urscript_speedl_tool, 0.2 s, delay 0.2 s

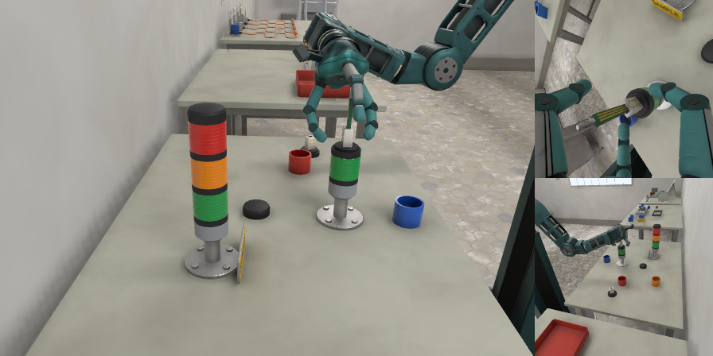R 144 243 730, 10 76 -64, -8 65 76, 87, tips 0 -59 152, 42 24 153, -41 24 153. Base. Camera 424, 1 42 91, 100 -2 0

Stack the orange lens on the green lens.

speedl(in_tool([-0.003, -0.068, -0.080, 0.00, 0.00, 0.00]), a=5)
rq_move(105)
set_thumb([0.000, 0.000, 0.000])
set_index([0.000, 0.000, 0.000])
set_middle([0.000, 0.000, 0.000])
set_base([0.000, 0.000, 0.00])
